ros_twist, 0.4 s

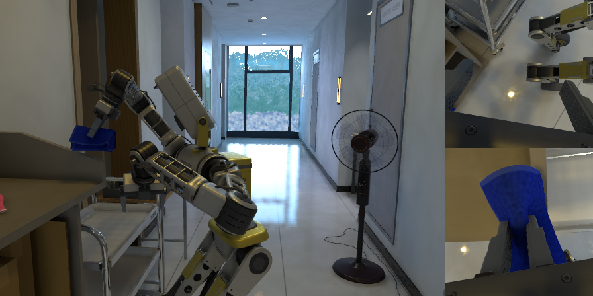R 424 -60 1172, 48 -18 -86, -37 -93 -1, 17. L 309 190 973, -7 -54 -84, -99 14 -1, 99. Base. Camera 513 1248 1312, -40 -91 -15, -92 40 0

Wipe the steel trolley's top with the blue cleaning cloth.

right_twist: {linear: {x: -0.119, y: -0.236, z: -0.024}, angular: {x: -0.02, y: -0.04, z: 0.00}}
right_gripper: {position: 0.010}
left_twist: {linear: {x: 0.000, y: 0.000, z: 0.000}, angular: {x: 0.00, y: 0.00, z: 0.00}}
left_gripper: {position: 0.099}
cmd_vel: {linear: {x: 0.000, y: 0.000}, angular: {z: 0.000}}
